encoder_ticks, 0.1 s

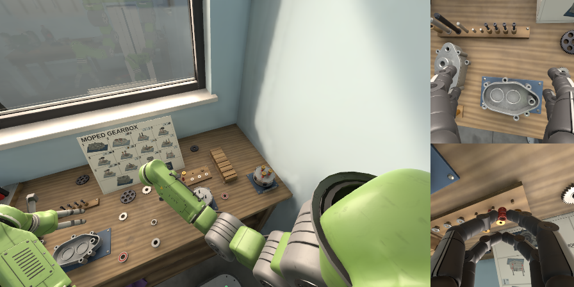R joints -29 6 37 63 125 110 105, 584 -13 69, 38 -17 -91, 41 91 0, 8, tips 18 -12 146, 18 13 146, -18 6 144, -18 -7 144. L joints 26 -26 76 67 145 114 -153, 512 394 164, 40 14 -91, 3 -99 -15, 126, tips 18 74 147, 18 -74 147, -18 -74 147, -18 74 147. Torso joints 787. Base. Camera 108 -30 775, 63 -29 -72, -41 -91 0
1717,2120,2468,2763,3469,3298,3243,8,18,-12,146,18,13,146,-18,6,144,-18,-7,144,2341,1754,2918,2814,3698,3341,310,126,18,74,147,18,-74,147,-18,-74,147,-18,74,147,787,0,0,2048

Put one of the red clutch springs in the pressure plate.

1757,1960,2569,2900,3472,3357,3083,0,18,-3,143,18,1,141,-18,0,141,-18,-2,141,2340,1753,2918,2815,3697,3341,311,126,18,74,147,18,-74,147,-18,-74,147,-18,74,147,787,0,0,2048
